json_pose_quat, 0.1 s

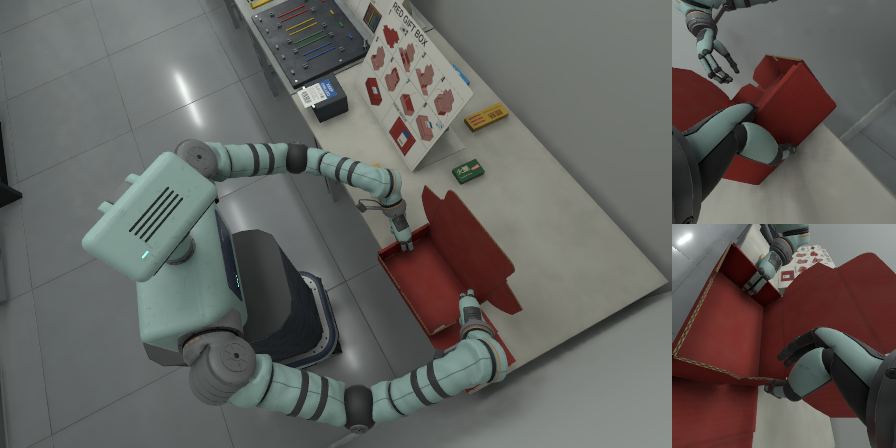R 593 -262 962, 23 4 -97, 32 94 11, 33, tips 12 17 104, 17 62 105, 2 62 105. L 525 -27 865, 3 -13 -99, -17 98 -13, 3, tips 13 -36 103, 17 -52 105, 4 -52 104. Base. Camera 350 -337 1859, 1 40 -92, 95 -29 -11
{"right": {"position": [0.593, -0.262, 0.962], "rotation": [0.109, 0.165, 0.980, 0.036], "gripper": 0.033, "thumb": [0.012, 0.017, 0.104], "index": [0.017, 0.062, 0.105], "middle": [0.002, 0.062, 0.105]}, "left": {"position": [0.525, -0.027, 0.865], "rotation": [0.009, -0.088, 0.994, -0.066], "gripper": 0.003, "thumb": [0.013, -0.036, 0.103], "index": [0.017, -0.052, 0.105], "middle": [0.004, -0.052, 0.104]}, "base": [0.000, 0.000, 0.000]}

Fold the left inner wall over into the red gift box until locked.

{"right": {"position": [0.573, -0.237, 0.964], "rotation": [0.098, 0.193, 0.975, 0.049], "gripper": 0.064, "thumb": [0.013, 0.000, 0.104], "index": [0.018, 0.078, 0.105], "middle": [0.003, 0.078, 0.105]}, "left": {"position": [0.513, -0.001, 0.863], "rotation": [0.009, -0.084, 0.994, -0.066], "gripper": 0.000, "thumb": [0.017, -0.064, 0.086], "index": [0.017, -0.032, 0.096], "middle": [0.004, -0.045, 0.101]}}
